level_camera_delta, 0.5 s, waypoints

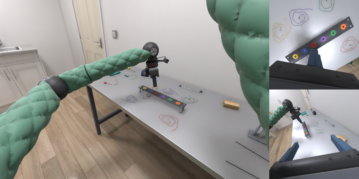R 494 199 357, -51 42 75, 85 9 52, 110. L 126 330 640, 20 98 0, 0 0 -100, 0. Camera 437, 0 49 87, 100 0 0

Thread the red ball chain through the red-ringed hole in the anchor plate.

R500500500 L500512500
